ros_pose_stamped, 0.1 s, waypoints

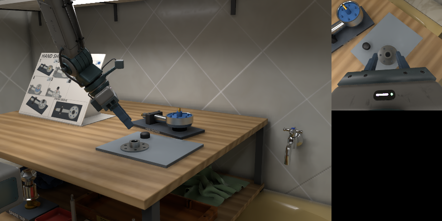R 482 -188 90, 41 -43 -81, -72 -69 0, 53. Base. Camera -238 -764 329, 83 51 -22, 52 -85 -2
pose: {position: {x: 0.4820, y: -0.1878, z: 0.0901}, orientation: {x: 0.874, y: -0.373, z: 0.287, w: 0.121}}
gripper: {position: 0.0529}
base: {forward: 0.0000, left: 0.0000, turn_left: 0.000}

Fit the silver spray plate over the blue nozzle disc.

pose: {position: {x: 0.4899, y: -0.1956, z: 0.0800}, orientation: {x: 0.876, y: -0.369, z: 0.286, w: 0.120}}
base: {forward: 0.0000, left: 0.0000, turn_left: -0.001}
